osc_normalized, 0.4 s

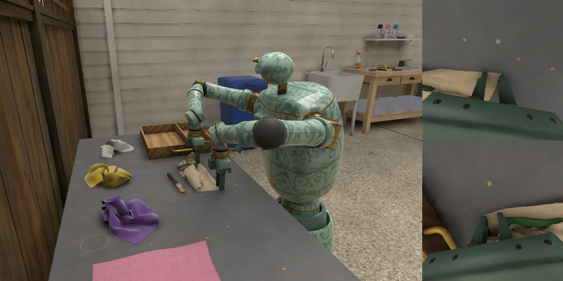R 467 -179 15, -1 1 -100, 0 100 1, 21. L 449 86 14, -1 0 -100, 2 100 0, 24. Base. Camera 821 1053 563, -31 -89 -33, -94 33 0

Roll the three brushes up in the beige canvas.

[-0.002, 0.003, -0.010, 0.000, 0.000, 0.000, 0.61, 0.000, -0.001, -0.003, -0.001, 0.000, 0.000, 0.62, 0.000, 0.000, 0.000]
